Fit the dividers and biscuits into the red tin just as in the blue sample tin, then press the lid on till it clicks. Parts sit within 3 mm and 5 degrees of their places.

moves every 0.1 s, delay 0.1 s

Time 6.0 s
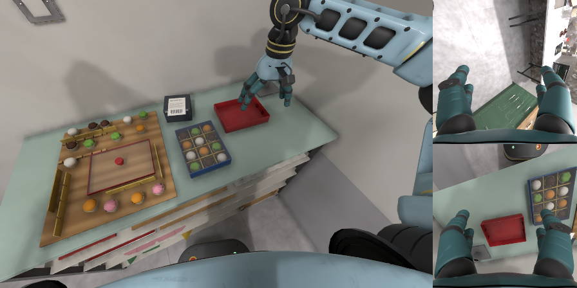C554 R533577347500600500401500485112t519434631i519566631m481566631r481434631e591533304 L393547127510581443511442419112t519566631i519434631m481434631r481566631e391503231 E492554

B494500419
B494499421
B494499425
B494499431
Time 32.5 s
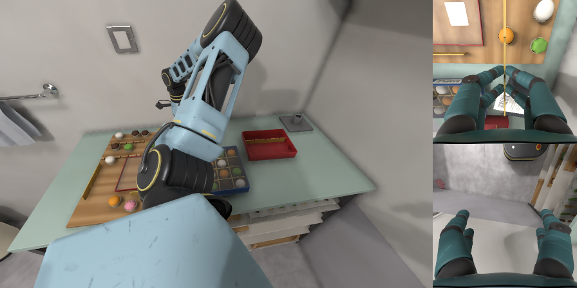C545 R618580222500600500464500593112t519434631i519566631m481566631r481434631e586536153 L464611391500600501485499599000t519506631i519493631m481493631r481507631e506517339 E570544

L585501492499501499500e540500470
L586502492
L586502491500501499500
L586503492500501499500
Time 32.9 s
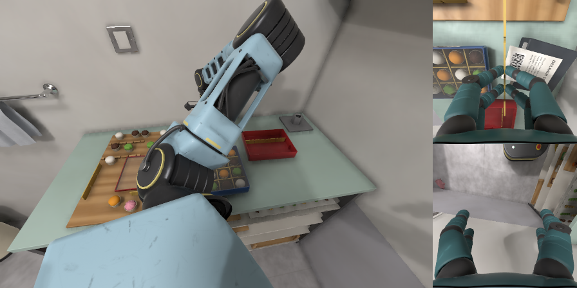C545 R618580221500600500464500593112t519434631i519566631m481566631r481434631e586536153 L492611389499600500486500599000t519506631i519493631m481493631r481507631e521517329 E570544

L586503492
L586505492
L587507491500501499500
L586509492
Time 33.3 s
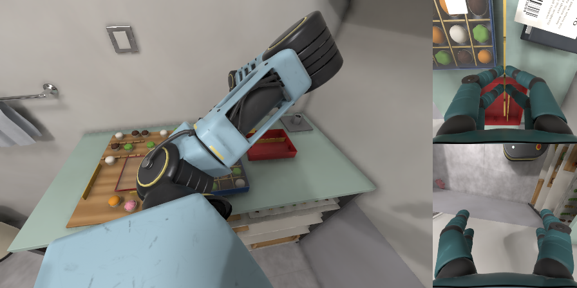C545 R618580221500600500464500593112t519434631i519566631m481566631r481434631e586536153 L520612387499600501487499599000t519506631i519493631m481493631r481507631e532522320 E570544

L585510492
L579512492
L569513493500501498500
L550514495
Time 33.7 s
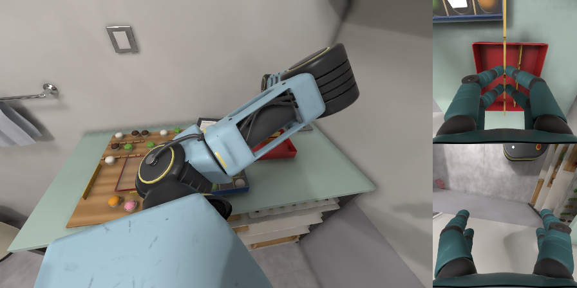C545 R618580221500600500464500593112t519434631i519566631m481566631r481434631e586536153 L548615385499600500488499599000t519506631i519493631m481493631r481507631e539530315 E570544

L530514497
L514511499
L505507499
hold
